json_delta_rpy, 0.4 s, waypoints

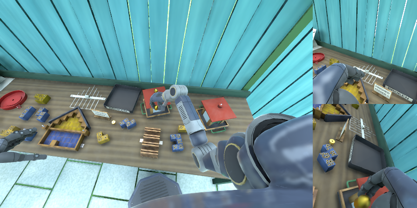R 522 -154 998, 0 1 -100, 77 64 1, 16, tips 14 30 124, 24 62 126, 6 60 125, -10 43 56, -22 42 51. L 368 344 1207, 35 -59 -73, -92 -37 -14, 96, tips 15 12 123, 21 -106 124, 4 -106 125, -13 -107 122, -28 -104 102. Base. Head -18 54. Camera 102 -21 1652, 55 -18 -81, -30 -95 0

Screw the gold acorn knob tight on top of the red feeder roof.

{"right": {"position": {"x": -8.9, "y": -148.4, "z": 29.5}, "rotation": {"roll": -0.1, "pitch": 0.0, "yaw": 9.8}, "grip": 0.01, "thumb": {"thumb_x": 1.9, "thumb_y": 13.8, "thumb_z": -4.1}, "index": {"index_x": -1.5, "index_y": -8.9, "index_z": -2.8}, "middle": {"middle_x": -0.2, "middle_y": -5.5, "middle_z": -2.1}, "ring": {"ring_x": -0.2, "ring_y": 0.3, "ring_z": -0.1}, "little": {"little_x": 0.4, "little_y": 0.0, "little_z": 0.0}}, "left": {"position": {"x": 0.0, "y": -0.6, "z": 0.2}}, "base": {"forward": 0.0, "left": -0.1, "turn_left": 0.0}, "head": {"pan": 0.1, "tilt": 0.0}}
